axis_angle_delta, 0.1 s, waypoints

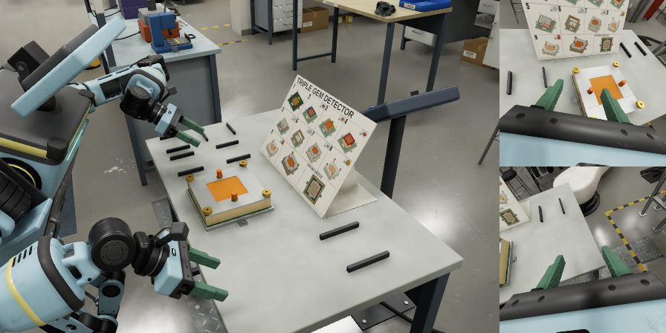R 524 -480 167, 76 9 -64, 12 -99 0, 70. L 497 81 174, 80 -13 -58, -17 -99 0, 70. Base. Camera 554 -1004 749, 7 84 -54, 99 -12 -5

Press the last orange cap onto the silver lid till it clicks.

done
